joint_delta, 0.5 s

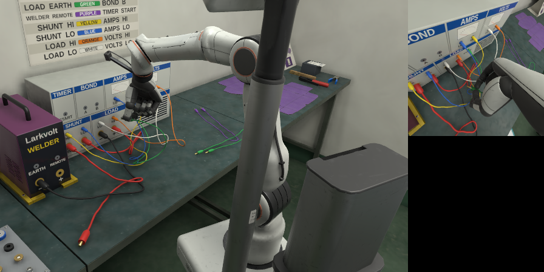R joints -20 7 100 -31 67 55, 599 193 167, -10 37 -92, 70 -63 -33, 0, tips 24 54 154, 26 78 156, 9 64 89, -14 61 79, -31 60 72. Torso joints 410. Base. Camera -440 486 717, 75 -44 -49, -47 -88 8

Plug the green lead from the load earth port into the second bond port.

R399554431287595865500t505523487i505478486m500500500r500500500l501500500
